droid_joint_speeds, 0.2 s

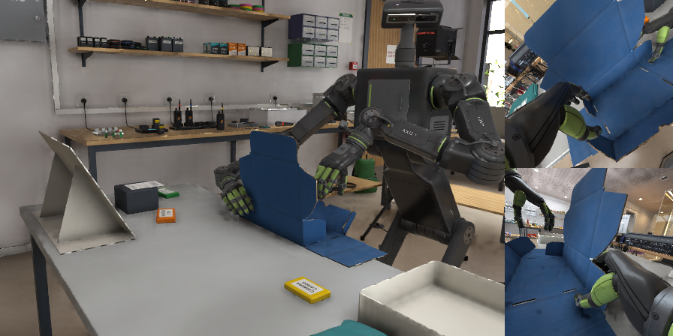R joints 40 26 -36 46 125 -67 -69, 550 -131 812, -11 74 -67, 62 58 54, 56, tips 20 13 124, 21 82 125, 4 84 125, -12 85 122, -28 87 109. L joints 50 39 -59 123 33 -86 60, 449 101 912, 1 -6 -100, -99 17 -2, 65, tips 16 -13 125, 21 -87 126, 4 -100 126, -12 -94 122, -28 -96 107. Torso joints 421. Base. Camera 1286 893 1202, -57 -80 -20, -81 58 1

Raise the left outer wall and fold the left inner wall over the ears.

[-0.01, 0.02, 0.00, 0.05, 0.00, 0.01, 0.03, 0.22, -0.008, 0.002, -0.004, 0.000, 0.000, 0.000, 0.000, 0.000, 0.000, 0.000, 0.000, 0.000, 0.000, 0.000, 0.000, -0.36, 1.13, 0.38, 0.43, 0.44, 1.11, -0.49, 0.15, 0.000, 0.000, 0.000, 0.000, 0.000, 0.000, 0.001, 0.017, -0.004, 0.000, 0.000, 0.000, 0.000, 0.000, 0.000, -0.008, 0.000, 0.000, 0.00]
